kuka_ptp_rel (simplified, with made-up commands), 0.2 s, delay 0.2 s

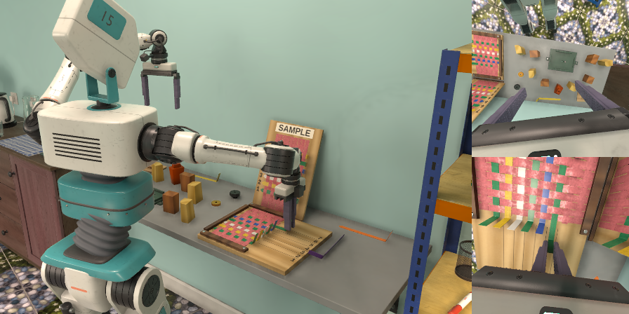R joints 56 86 -74 98 -96 73 -61, 370 -514 46, 0 -2 -100, 96 -28 0, 15. L joints 132 8 -115 60 -46 98 -134, 504 66 407, 0 0 -100, 0 100 0, 128. Torso joints 388. Base. Camera -1012 -879 816, 87 36 -34, 38 -92 -1

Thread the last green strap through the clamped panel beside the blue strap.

R: PTP_REL {A1 0.14, A2 -1.15, A3 0.24, A4 0.94, A5 -0.77, A6 0.72, A7 2.03}
R: GRIP(9.8)
